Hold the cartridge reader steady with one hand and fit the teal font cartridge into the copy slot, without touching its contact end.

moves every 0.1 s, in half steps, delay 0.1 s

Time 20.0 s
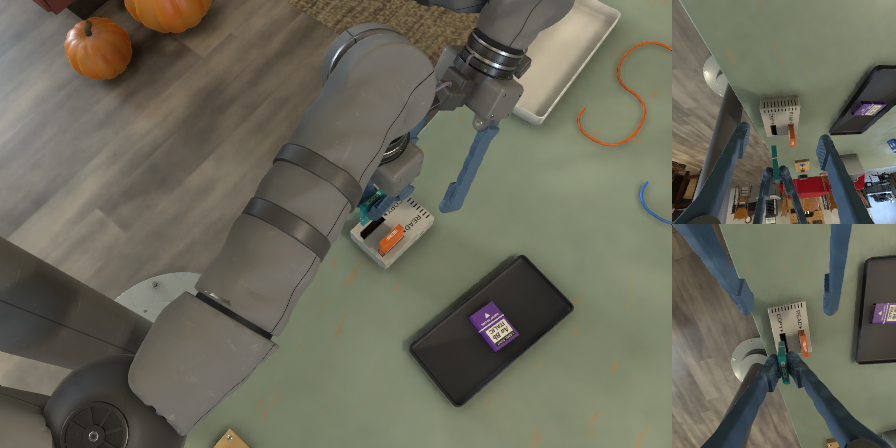C568 R503659326498600499568501426007e455599257 L519664335461581456557484419094e465611391

R500502500 L492536492520476520500
L494530496514484514500
L496518498508490508500
hold
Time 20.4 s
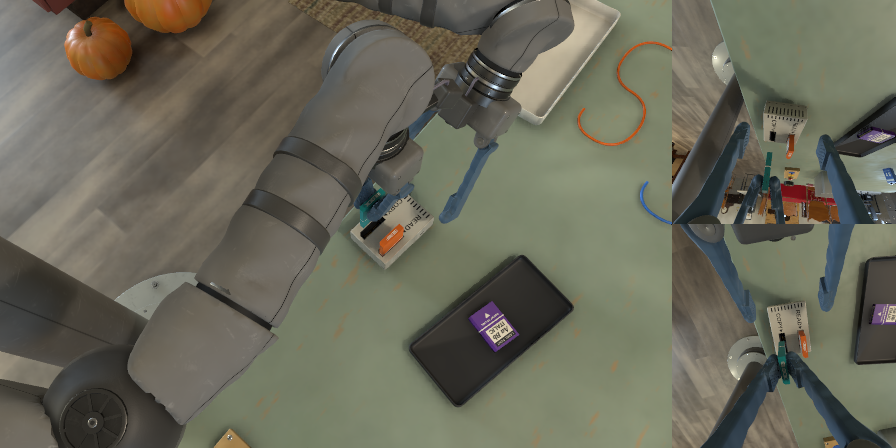C568 R503660325498600498568500427007e455598259 L518670334457581459568499426094e466612387

hold
hold
hold
R500504500 L496512496
R500510500 L494524494
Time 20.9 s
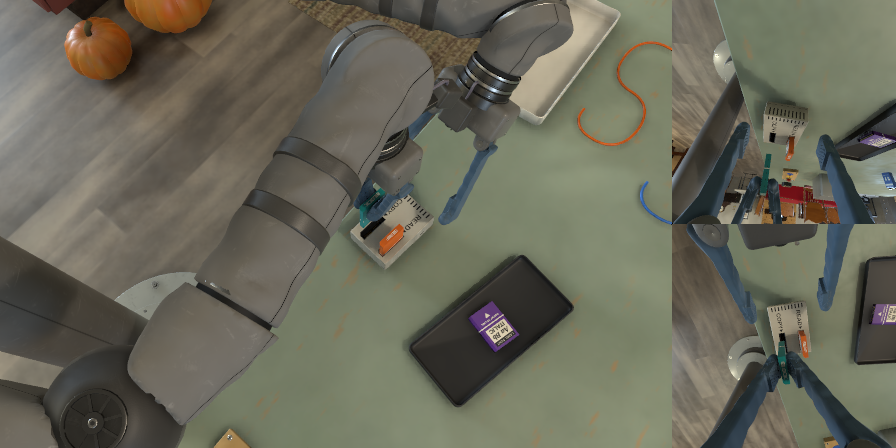C568 R502660326498600498568500427007e455598259 L518670334457581460569500427094e466612386

R500520500500500498500 L490536490
R500526500 L490542490
R500530500498500496500e500508498 L488544488
R500530500e500504500 L488544488
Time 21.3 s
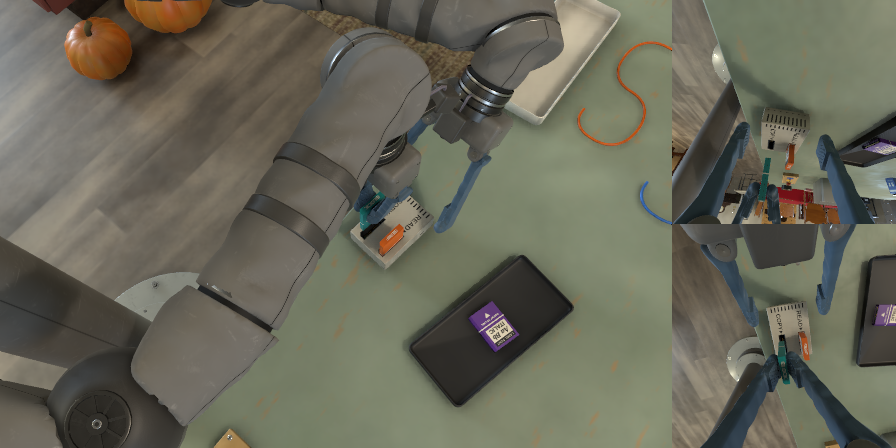C568 R502663326499600498568499427007e455599259 L516676333457581460569500427094e466615386

R500526500 L488536490
R500520500500500498500 L490530492
R500514500 L494520494
hold
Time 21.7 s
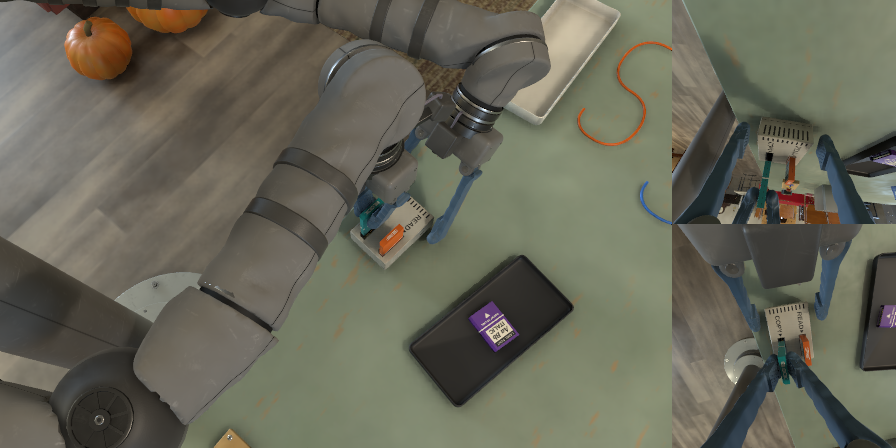C568 R502667326500600497568498427007e455600259 L515682331457581460569500427094e464619385

hold
L500502500500500500468
hold
L500500500
hold
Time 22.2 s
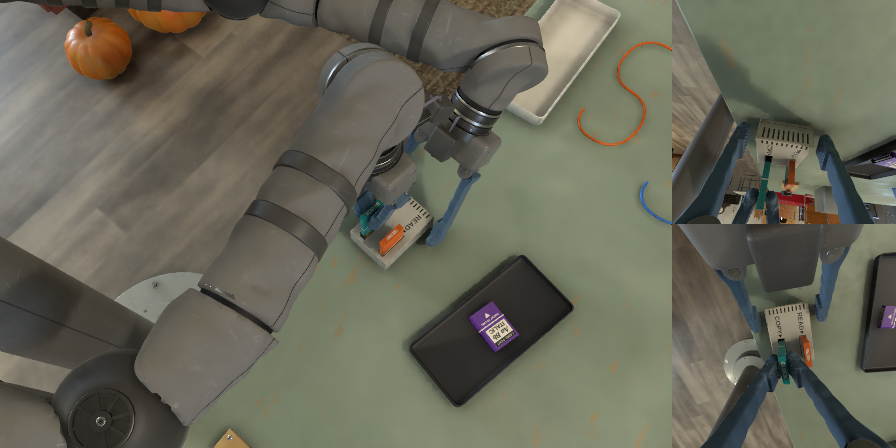C568 R503668326500600497568498427007e455601259 L514682331457581460569500427094e464619385

hold
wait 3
L500500500500500500504
R500502500
R500504500500500502500
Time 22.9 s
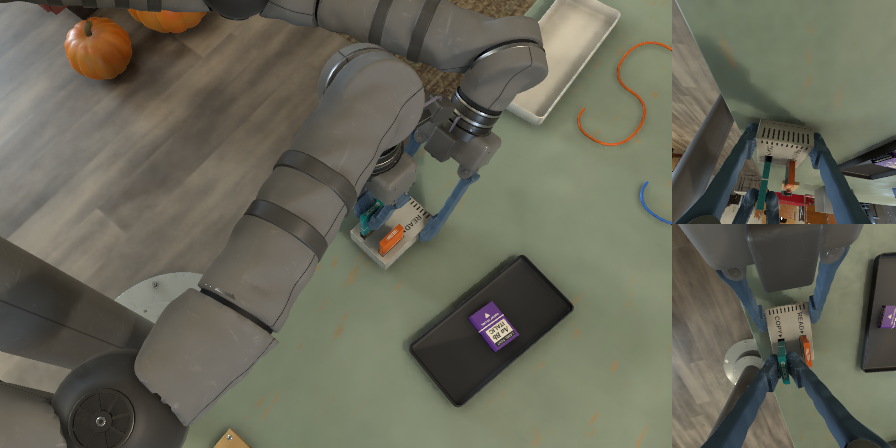C568 R503668326500600497568498427007e455601259 L514682331457581460569500427069e464619385

R500506500
R500508500
R500512500
R500514500
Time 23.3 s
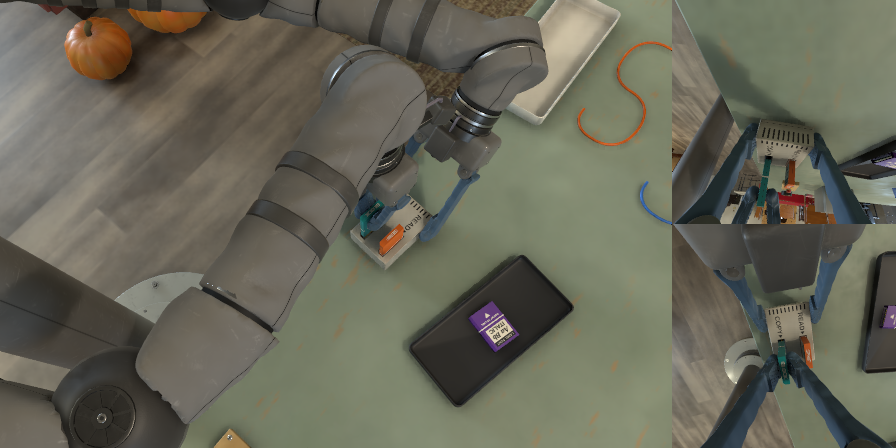C568 R503669326499600497568498427007e455601259 L514682331457581460569500427069e464619385

R500516502
R500514502
R500516500
R500514500
